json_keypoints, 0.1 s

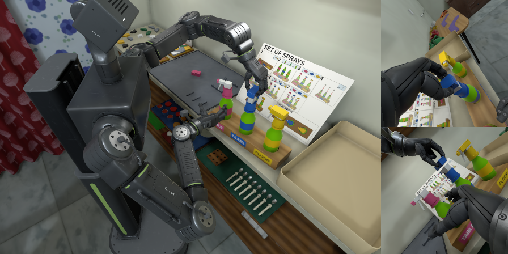R 367 131 984, 20 98 0, 98 -20 0, 81, tips 13 -11 103, 18 89 104, 3 89 105, -10 90 102, -23 85 87. L 510 96 1074, 0 0 -100, -75 66 0, 23, tips 13 -21 104, 19 -56 105, 6 -56 105, -9 -36 47, -18 -35 42. Base. Camera 285 -564 1569, -1 70 -71, 100 -2 -4
{"right": {"points": [343.5, 13.8, 984.0, 318.0, 141.4, 983.6, 416.6, 121.5, 983.6], "thumb": [13.1, -10.9, 103.1], "index": [17.9, 89.4, 103.9], "middle": [3.3, 89.3, 105.3], "ring": [-10.1, 89.8, 101.8], "little": [-23.3, 85.0, 87.3]}, "left": {"points": [509.6, 95.5, 1193.9, 494.0, 109.9, 1073.9, 526.1, 81.5, 1073.9], "thumb": [13.2, -20.9, 104.0], "index": [19.4, -56.5, 105.2], "middle": [5.7, -56.3, 105.4], "ring": [-8.6, -35.9, 46.7], "little": [-18.3, -35.4, 42.4]}, "base": [0.0, 0.0, 0.000]}

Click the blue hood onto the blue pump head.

{"right": {"points": [343.5, 13.9, 984.1, 318.0, 141.5, 983.6, 416.6, 121.6, 983.6], "thumb": [13.0, -11.1, 103.5], "index": [17.8, 90.5, 103.9], "middle": [3.4, 89.5, 105.3], "ring": [-10.0, 90.3, 101.5], "little": [-23.5, 87.1, 86.1]}, "left": {"points": [511.6, 95.1, 1192.2, 500.3, 104.8, 1072.3, 521.4, 85.9, 1072.1], "thumb": [16.1, -46.4, 95.2], "index": [18.0, -43.7, 101.2], "middle": [5.1, -44.6, 101.0], "ring": [-8.7, -36.1, 46.5], "little": [-18.0, -35.4, 42.3]}}
